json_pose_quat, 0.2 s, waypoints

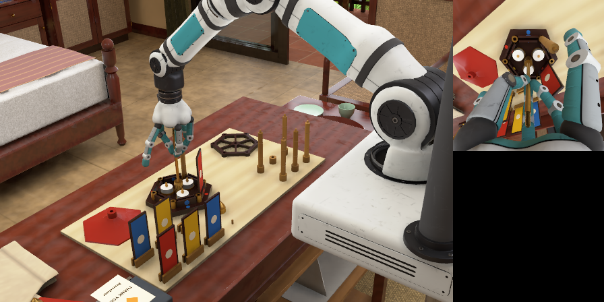R 691 -72 163, 0 0 -100, -99 -10 0, 2, tips 0 -9 146, 89 -29 145, 6 6 146, -6 7 146, -89 -29 145. Base. Camera -240 844 875, 56 -67 -49, -78 -62 -4
{"arm": {"position": [0.691, -0.072, 0.163], "rotation": [0.001, -0.742, 0.670, 0.001], "gripper": 0.002, "thumb": [0.000, -0.009, 0.146], "index": [0.089, -0.029, 0.145], "middle": [0.006, 0.006, 0.146], "ring": [-0.006, 0.007, 0.146], "little": [-0.089, -0.029, 0.145]}, "base": [0.000, 0.000, 0.000]}

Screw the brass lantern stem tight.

{"arm": {"position": [0.691, -0.072, 0.165], "rotation": [0.001, -0.725, 0.689, 0.000], "gripper": 0.000, "thumb": [0.001, 0.002, 0.139], "middle": [-0.003, -0.001, 0.139], "ring": [0.000, -0.002, 0.140], "little": [-0.090, -0.029, 0.145]}, "base": [0.000, 0.001, 0.000]}
